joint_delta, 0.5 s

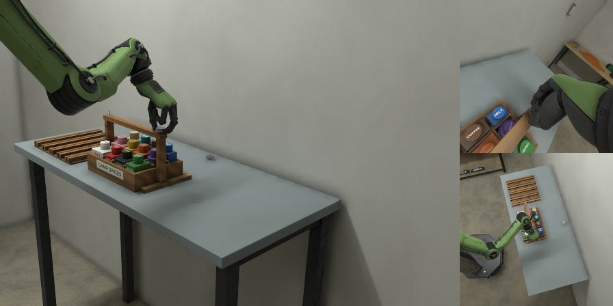R joints 14 32 91 -106 96, 462 -445 179, 10 10 -99, -22 -97 -12, 21, tips 14 27 124, 24 62 125, 7 64 124, -10 41 61. Torso joints 923. Base. Camera -808 -908 557, 93 19 -32, 21 -98 4

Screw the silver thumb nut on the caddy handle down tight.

R418529578653226508t500496500i499504500m500505500r500500501 B500500500
